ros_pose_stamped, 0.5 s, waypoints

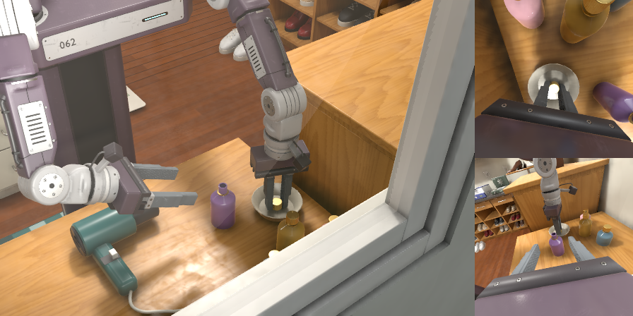R 503 -74 926, 10 89 -44, 99 -11 0, 70. L 548 134 800, 0 0 -100, -40 -92 0, 22. Camera 1204 -473 1666, -61 46 -64, 60 80 1
right_pose: {position: {x: 0.5027, y: -0.0742, z: 0.9260}, orientation: {x: -0.632, y: -0.565, z: -0.394, w: 0.355}}
right_gripper: {position: 0.0697}
left_pose: {position: {x: 0.5478, y: 0.1339, z: 0.7998}, orientation: {x: -0.979, y: 0.202, z: 0.001, w: 0.001}}
left_gripper: {position: 0.0223}

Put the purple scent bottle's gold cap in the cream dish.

right_pose: {position: {x: 0.5029, y: -0.0742, z: 0.9258}, orientation: {x: -0.632, y: -0.566, z: -0.394, w: 0.354}}
left_pose: {position: {x: 0.5477, y: 0.1342, z: 0.7978}, orientation: {x: -0.979, y: 0.202, z: 0.000, w: 0.001}}
left_gripper: {position: 0.0000}
